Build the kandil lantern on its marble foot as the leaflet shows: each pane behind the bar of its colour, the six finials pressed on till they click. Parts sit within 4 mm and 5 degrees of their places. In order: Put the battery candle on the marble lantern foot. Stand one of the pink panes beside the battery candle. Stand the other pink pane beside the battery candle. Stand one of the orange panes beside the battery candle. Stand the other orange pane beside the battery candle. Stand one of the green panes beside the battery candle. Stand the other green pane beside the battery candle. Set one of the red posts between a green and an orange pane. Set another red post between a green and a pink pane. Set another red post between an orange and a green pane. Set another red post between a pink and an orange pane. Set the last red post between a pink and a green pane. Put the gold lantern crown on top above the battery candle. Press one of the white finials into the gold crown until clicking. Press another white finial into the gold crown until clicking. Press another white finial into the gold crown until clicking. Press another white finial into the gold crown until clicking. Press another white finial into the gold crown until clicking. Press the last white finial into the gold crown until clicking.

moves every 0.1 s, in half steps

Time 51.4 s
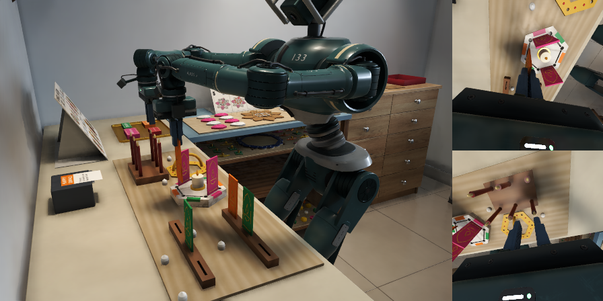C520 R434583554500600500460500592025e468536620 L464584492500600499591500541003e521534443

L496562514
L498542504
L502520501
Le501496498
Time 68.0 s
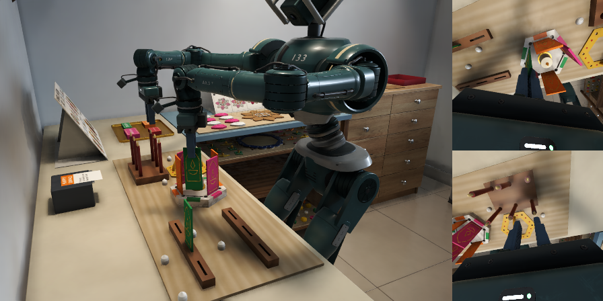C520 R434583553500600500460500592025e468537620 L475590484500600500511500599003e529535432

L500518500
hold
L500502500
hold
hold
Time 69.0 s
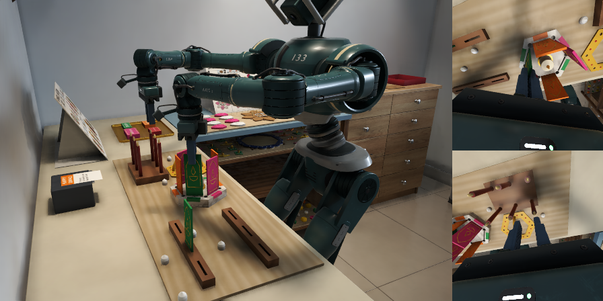C520 R434583553500600500460500592025e468537620 L475594485500600500511500599003e529537433

L500512500
L500518500
L500522500
L500524500
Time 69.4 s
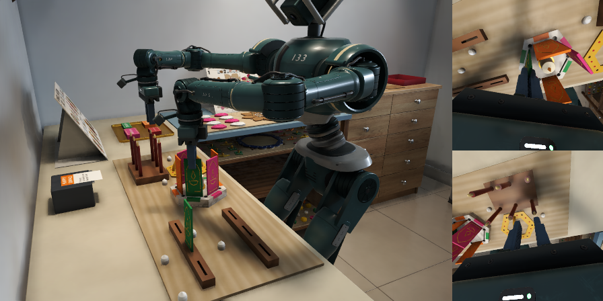C520 R434583553500600500460500592025e468537620 L475598485500600500511500599003e529538433

L500516500
hold
hold
L500502500500500500511
hold
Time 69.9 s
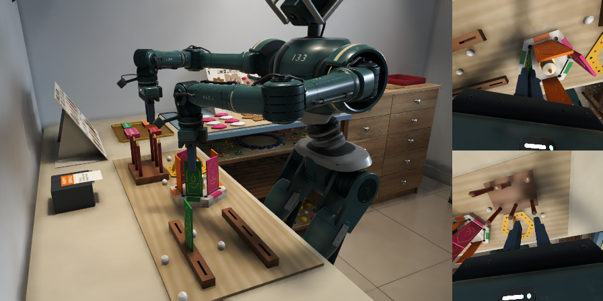C520 R434583553500600500460500592025e468537620 L475599485500600500511500599005e529540433

hold
hold
L501488498500500500512
Re500502500 L501470498e501478498
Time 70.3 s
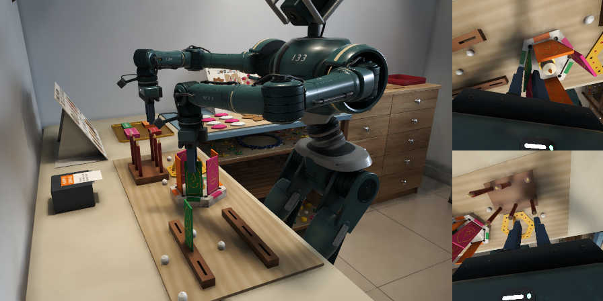C520 R434583553500600500460500592025e468537620 L475599485500600500511500599023e529539433

Re499492497 L500450489500504500500
L501436474500508500500
L500438454500518500500
L501452439500528500500
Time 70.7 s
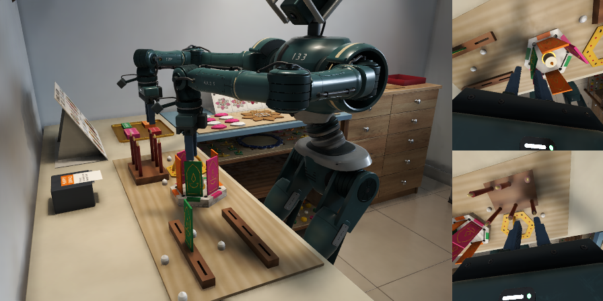C520 R434583553500600500460500592025e468536620 L475587479500600500517500599026e531533430

L502470431500534500500
L502480426501538498500
L501486428500538500500
L501488433500538500500
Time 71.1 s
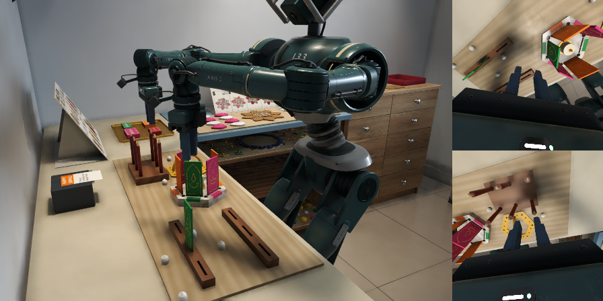C520 R434583553500600500460500592025e468536620 L475582465500600500542500591026e538532424

L500490435500538500500
L500490435500536500500
L500490435498536499500e527492483
L502490435498538499500
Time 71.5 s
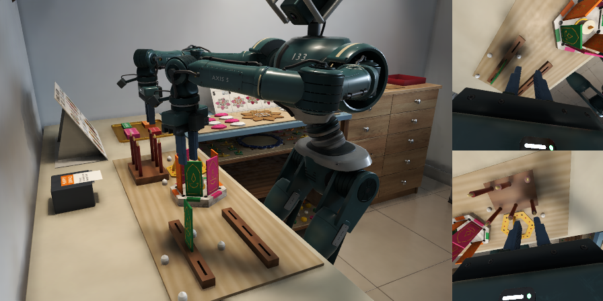C520 R434583553500600500460500592025e468536620 L476580451500600500565500576026e544531420

L501490433500538500500
L501492428499538502500
L501498428499538502500
L502506431500538500500
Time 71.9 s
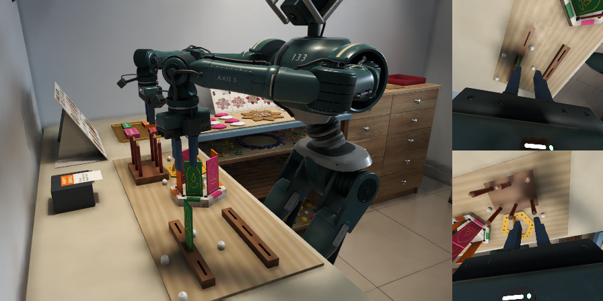C520 R434583553500600500460500592025e468536620 L476578436500600500583501555026e548532417

L502522440500530500500
L500544450500520500500
L501556468498510499500
L500554485498504499500e505514498
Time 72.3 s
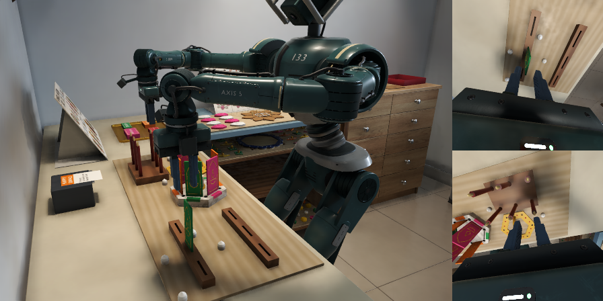C520 R434583553500600500460500592025e468536620 L477586426500600500591500541026e551535416

Re499494497 L500536496
L500514500
hold
hold
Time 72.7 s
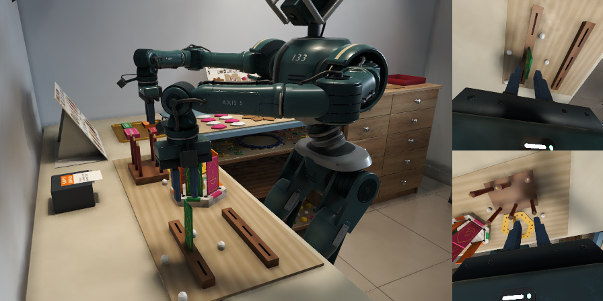C520 R434583553500600500460500592025e468536620 L477591425500600499591500541026e551536416

hold
L500514500500500500492
L500528500
L500540500
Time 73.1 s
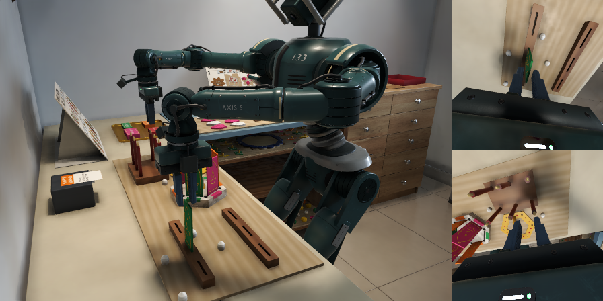C520 R434583553500600500460500592025e468536620 L477594425500600499591500541018e551537416

L500540500
L500534500
L500522500
L500512500
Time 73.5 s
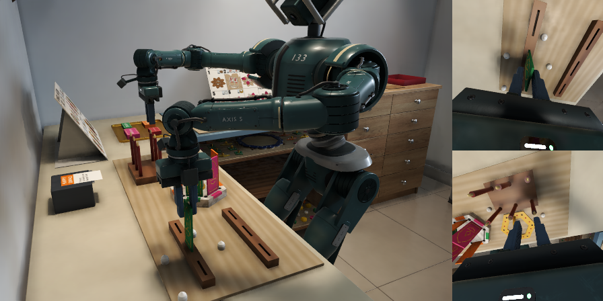C520 R434583553500600500460500592025e468536620 L477601425500600499591500541018e551541416

hold
hold
L500498500500500500482
hold
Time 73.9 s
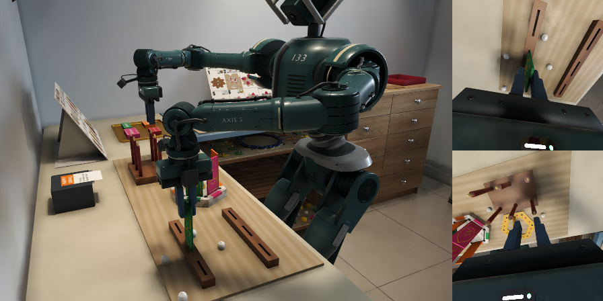C520 R434583553500600500460500592025e468536620 L477601425500600499591500541009e551541416

hold
hold
hold
hold
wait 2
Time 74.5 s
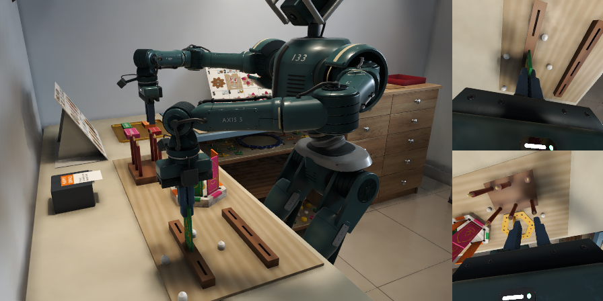C520 R434583553500600500460500592025e468536620 L477601425500600499591500541003e551541416

L500482500
L499462502
L499438506
L502424516
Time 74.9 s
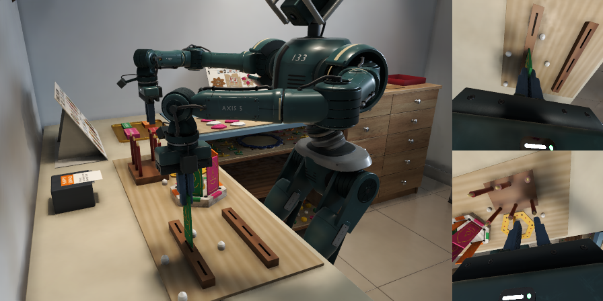C520 R434583553500600500460500592025e468536620 L477591426500600499591500541003e551538416

L501414538502492501500
L501416557500484500500e490458509
L501426577500474500500
L502440590501468498500
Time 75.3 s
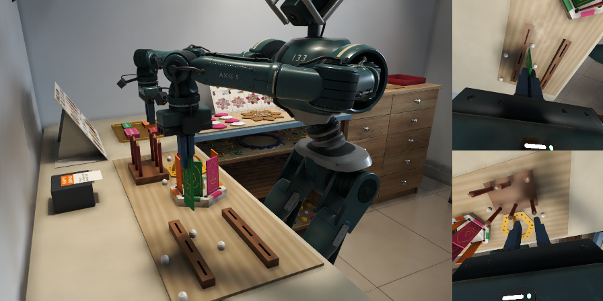C520 R434583554500600500460500592025e468536620 L477575439499600499585501553003e549530417

L502454599501464498500
L500464603501464498500
L501470601500464500500
L503474597500464500500e465476530
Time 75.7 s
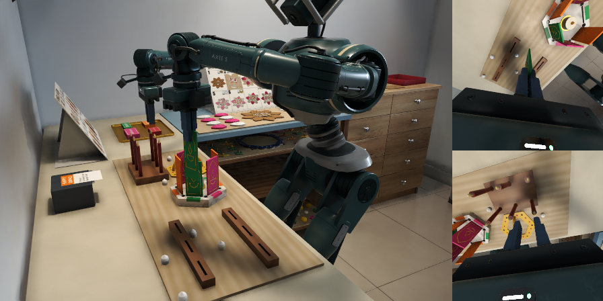C520 R434583553500600500460500592025e468536620 L477567460500600499568501573003e542526422

L502474595500462500500e463476534
L503474597500462500500e461474539
L501474597502462501500e462476542
L502474599503462499500e462474547
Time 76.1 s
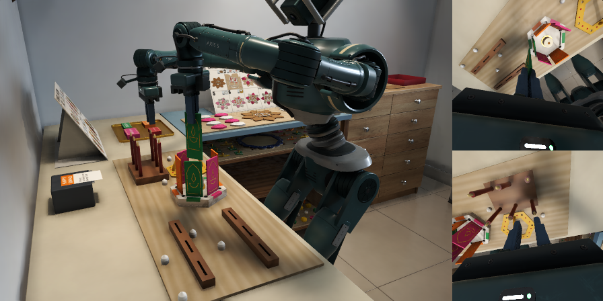C520 R434583553500600500460500592025e468536620 L477562481500600499546501589003e534521430

L501478601501462498500
L501482601500464500500
L501494601500462500500
L503510593502464501500
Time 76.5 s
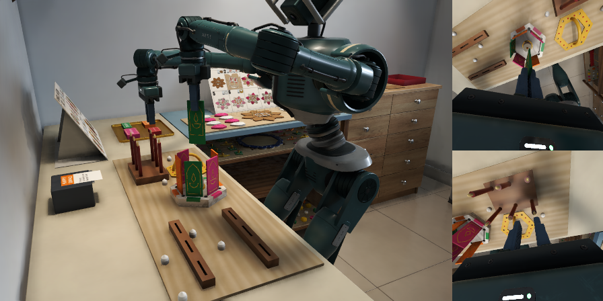C520 R434583553500600500460500592025e468536620 L478559502501600499520500598003e525516443

L502540580500474500500
L501566562500486500500e474522534
L502590536500494500500e482534516
L501600513502498501500e489544500
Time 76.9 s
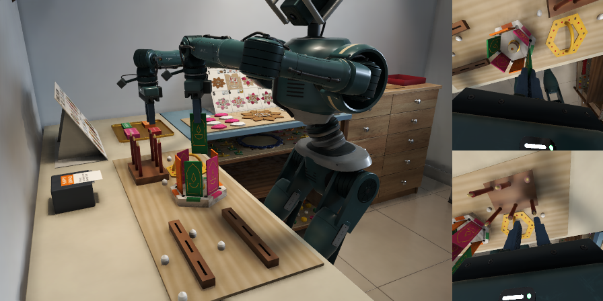C520 R434583554500600500460500592025e468536620 L478574513501600499510501599003e519520450

L502598501
L501588498
L500562500
L500538500
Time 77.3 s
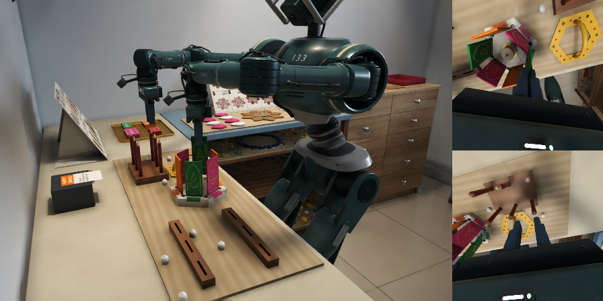C520 R434583553500600500460500592025e468536620 L478590513501600500511500599003e518529450

L500518500
hold
hold
L500500500
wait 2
L500506500
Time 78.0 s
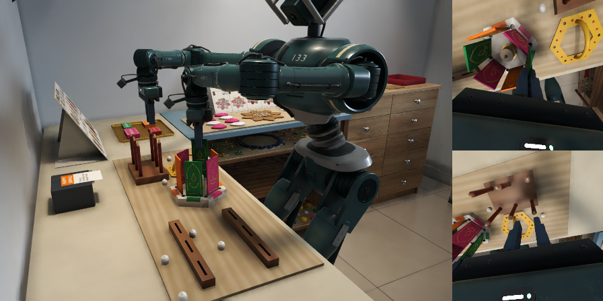C520 R434583553500600500460500592025e468536620 L478592513501600500511500599003e517531449

L499512502
L499514502
L500512500
L500512500
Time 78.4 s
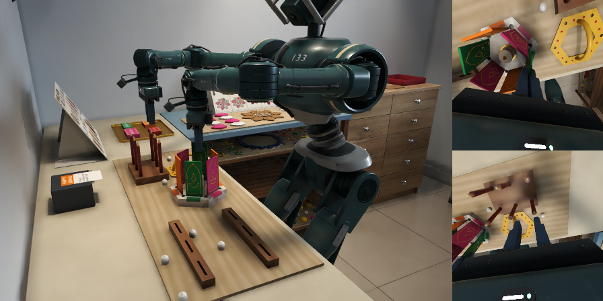C520 R434583553500600500460500592025e468536620 L478595513501600500511500599003e517532450

L500516500
L500522500
L502524501
L502516501
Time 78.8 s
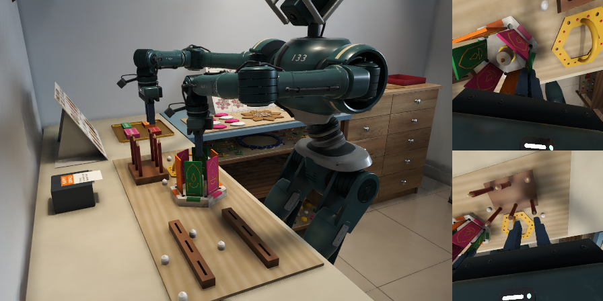C520 R434583553500600500460500592025e468536620 L478599513501600500510500599003e517535450

hold
hold
L500502500500500500511
hold
hold
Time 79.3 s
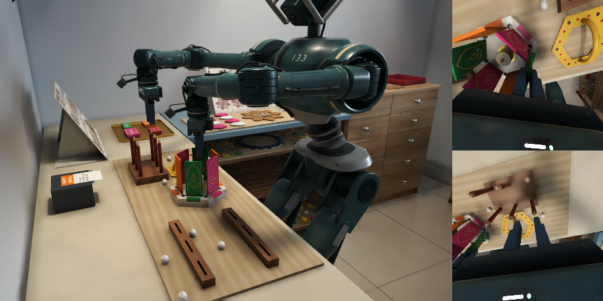C520 R434583553500600500460500592025e468536620 L478600513500600500510500599014e517535450

hold
R502498496 L500496500500500500524
R508488482 L498480499
R515480465 L500458496e503472497
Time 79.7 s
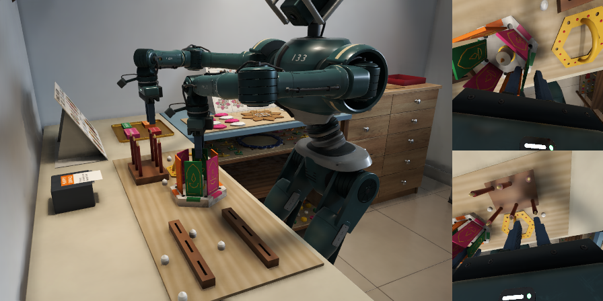C520 R434582552500600500460500592025e468536619 L478598513500600500511500599032e517534450

R518486455 L503436479e511462485
R517502457 L509426460e523458467
R511524474 L514444434
R504540491 L518470410
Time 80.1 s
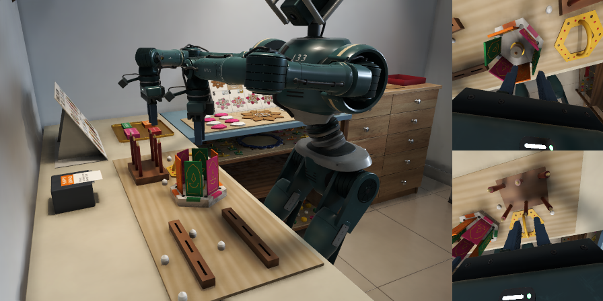C520 R438582544500600500460500592025e466535614 L480585505500600500510500599038e522527443

R501530498 L518498399
L520514395
L521526393e562512433
L520530395e563512441
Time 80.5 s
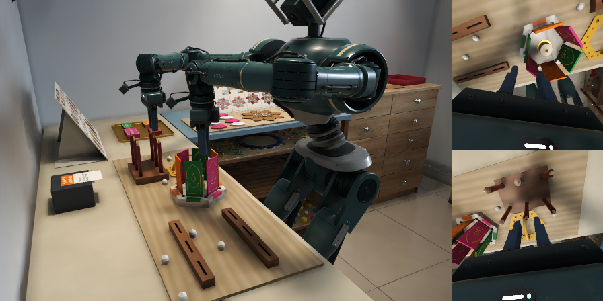C520 R438586544500600500460500592025e466537614 L484587483500600500510500599038e534529428

L520530400e562514449
L520532400
L520530400
L520532395
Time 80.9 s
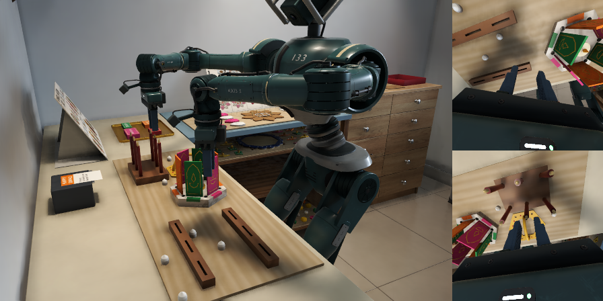C520 R438586544500600500460501592025e466537614 L488592464500600500511500599038e548532417

L520530395
L519532397
L518538401e554514478
L516550409e545516483
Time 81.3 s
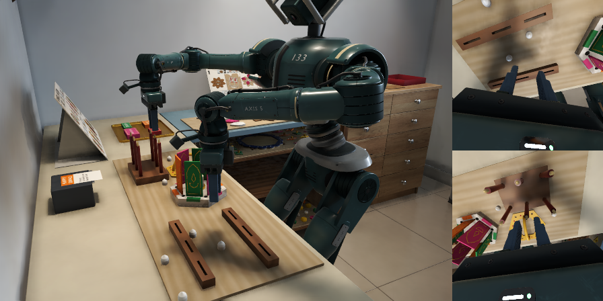C520 R438586544500600499460501592025e466537614 L492600440500600500511500599038e561536411

L513566425e531520490
L512580448e515526496
L505566474
L502548490
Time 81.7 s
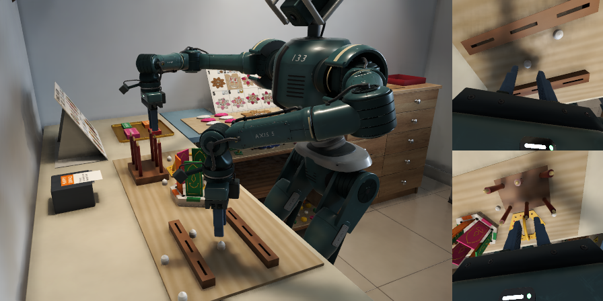C520 R438586544500600500460501592025e466537614 L495615428501600500511500599038e565541410

L500526500
hold
hold
hold
hold
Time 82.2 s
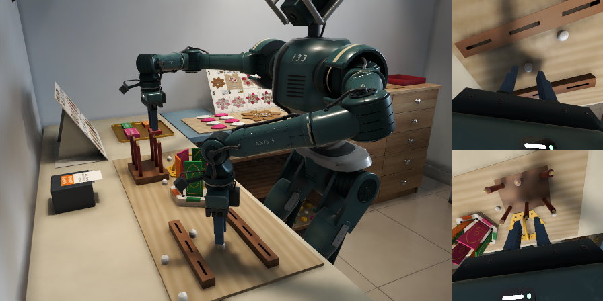C520 R438586544500600500460501592025e466537614 L495618428500600500511500599038e564542410

R499518497500500500490
R497532497
R499536497
R501526498
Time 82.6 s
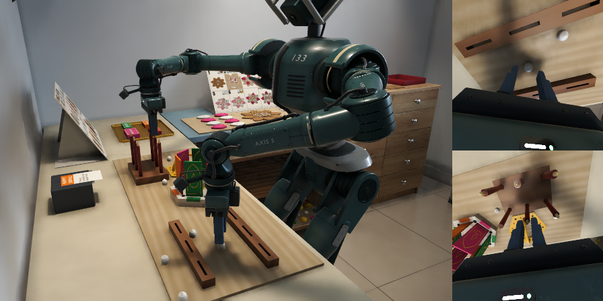C520 R438591543500600500460500592015e466539614 L495618428500600500510500599038e564542410

R500514500
R500506500
hold
R500500500500500500485
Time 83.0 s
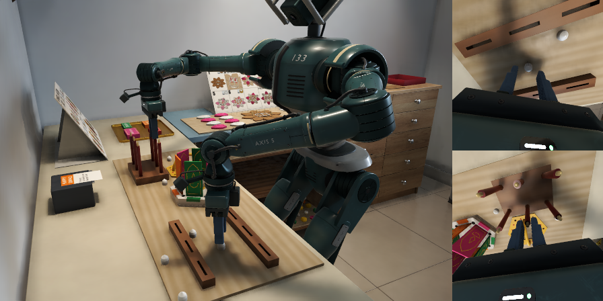C520 R438593543500600500460501592015e466540614 L495618428500600500510500599038e564542410

hold
hold
hold
hold
hold
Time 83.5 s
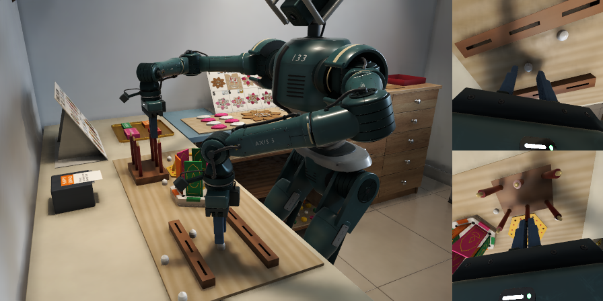C520 R438593543500600500460501592004e466540614 L495618428500600500510500599038e564542410

R500480500
R500460500
R505440498
R512428492
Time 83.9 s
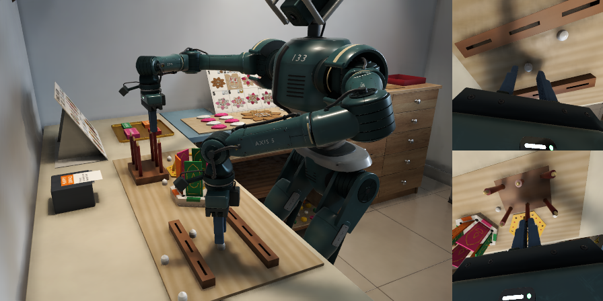C520 R438588543500600499460501592004e466537614 L495618428500600500510500599038e564542410

R531420479
R554420467
R571428457e495460472
R580442452
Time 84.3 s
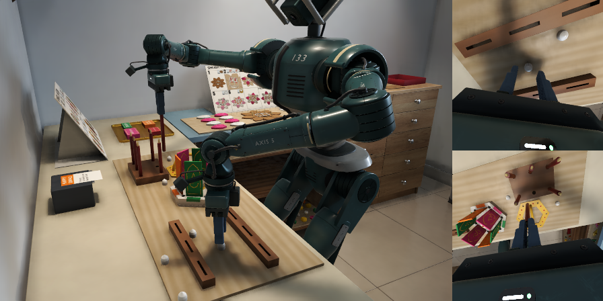C520 R448570537500600500460500592004e465530610 L495618428500600500510500599038e564542410

R586448448
R589450447e498456455
R586452448e502446455
R586454448e504450451 L500500500
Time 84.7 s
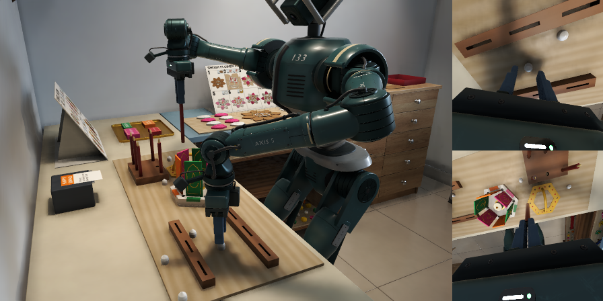C520 R467559527500600500460500591005e464521601 L495618428500600500510500599038e564542410

R590462446
R590472446498500499500
R575500454
R557528466
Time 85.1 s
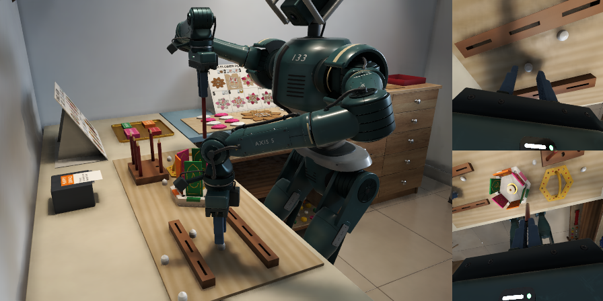C520 R485554516500600500460500592005e465514588 L495618428500600500510500599038e564542410

R530566482
R510590493
R498594495e489542500
R492580492e493534497
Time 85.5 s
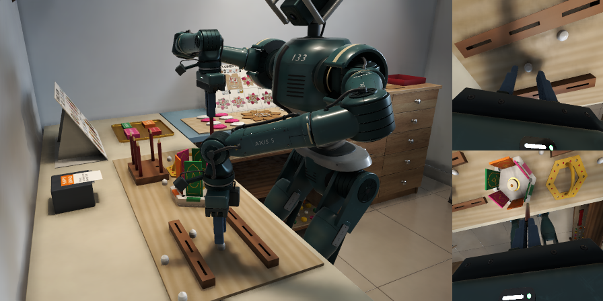C520 R488570514501600500460501592005e463522585 L495618429500600500510500599038e564542410

R493570490
R493558490
R494546493
R496532498
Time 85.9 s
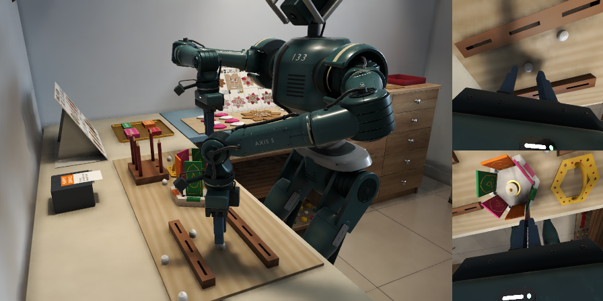C520 R487583512501600499460501592005e462528584 L495618428500600500510500599038e564542410

R500518500
R502508501
R500502500
hold
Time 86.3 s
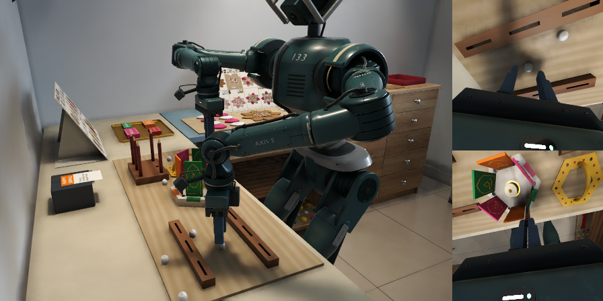C520 R487585512501600499460501592005e462529584 L495618428500600500510500599038e564542410

hold
R500502500
R500506500
R500508500
R500510500
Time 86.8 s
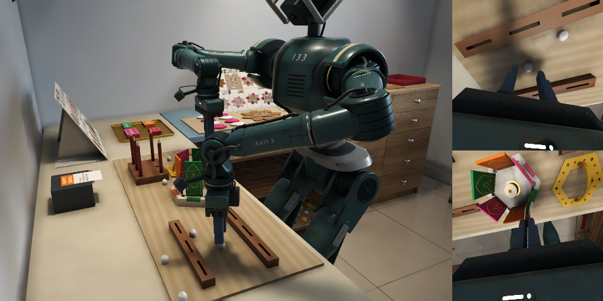C520 R487586512501600499460501592005e462530584 L495618428500600500510500599038e564542410

R502514501
R502518501
R500522500
R500524500
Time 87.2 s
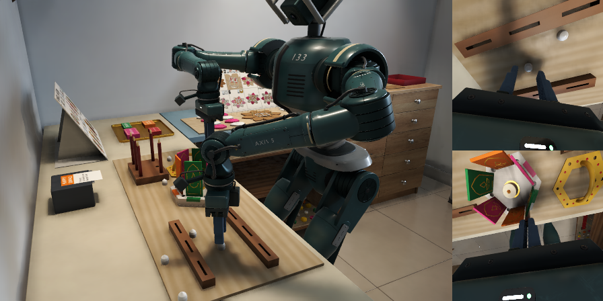C520 R487590512501600499460501592005e462532584 L495618428500600500510500599038e564542410

R500516500
hold
hold
R500502500500500500511
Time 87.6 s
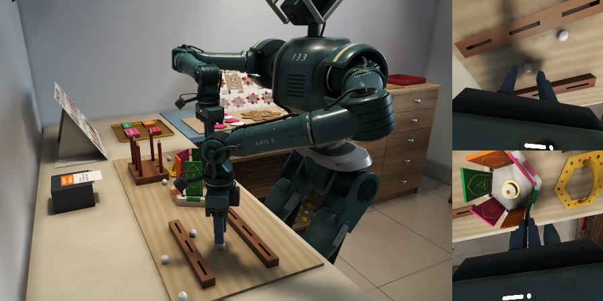C520 R487592512501600499460501592005e462533583 L495618428500600500510500599038e564542410

hold
hold
hold
R500488500500500500509
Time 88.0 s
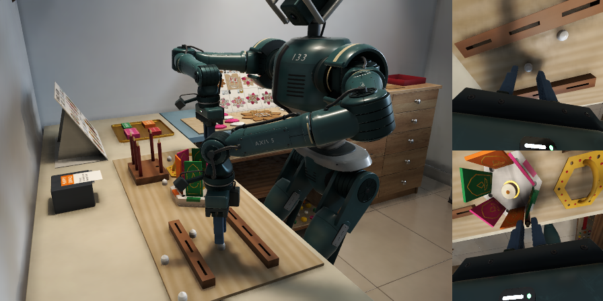C520 R487592512501600499460501592020e462533583 L495618428500600500510500599038e564542410

R498468499
R485446504
R463430514500502500500
R438434527500506500500
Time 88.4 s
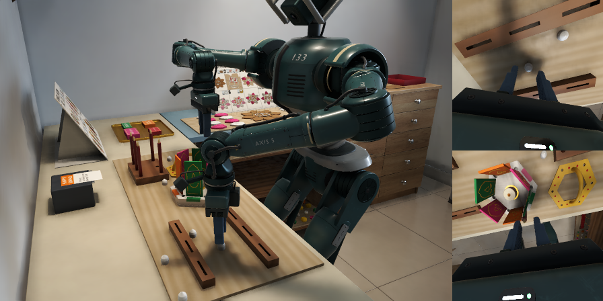C520 R482580514500600499461501592025e462528586 L495618428500600500510500599038e564542410

R416450537500510500500
R404470543500512500500
R397480544500514500500
R397490544502514501500e506496542
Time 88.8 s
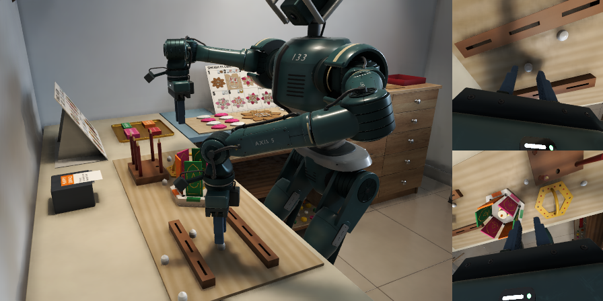C520 R464574521501600499468501595025e463526597 L495618428500600500510500599038e564542410

R400498543502514501500
R411518539501510503500
R432546531499506502500
R459560519500504500500
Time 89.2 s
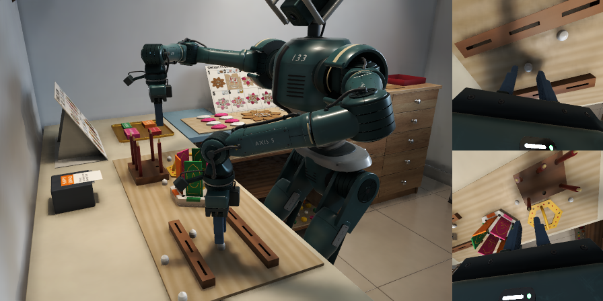C520 R446578529500600499475501597025e463529603 L495618428500600500510500599038e564542410

R483556508
R496538500
R500518500
R500504500
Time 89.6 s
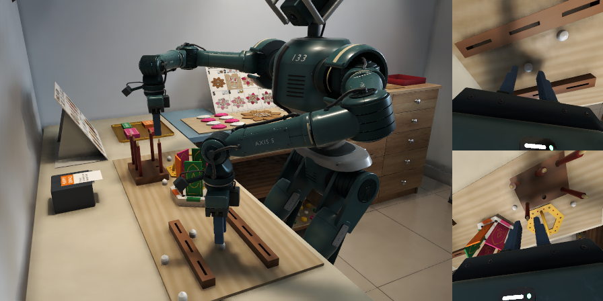C520 R444586530500600499476501597025e463532603 L495618428500600500510500599038e564542410

hold
hold
R501516498500500500490
R501532498
R500538500
